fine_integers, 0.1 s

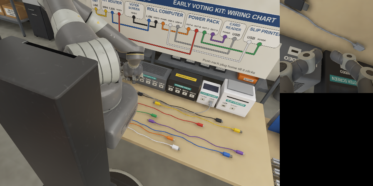R 583 114 83, 38 22 -90, -45 89 3, 13, tips 0 -19 176, 30 119 162, 0 17 178, -30 124 157. Base. Camera -259 -245 775, 71 25 -66, 38 -92 6
58331,11444,8339,-6108,26311,1760,1304,0,-1926,17558,3035,11880,16210,0,1708,17832,-3034,12404,15739,0,0,0

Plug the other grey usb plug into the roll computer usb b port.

58304,16667,8185,-3019,26284,1170,1354,0,-1959,17570,3034,12427,15655,0,1732,17842,-3034,12422,15754,-2,0,-2
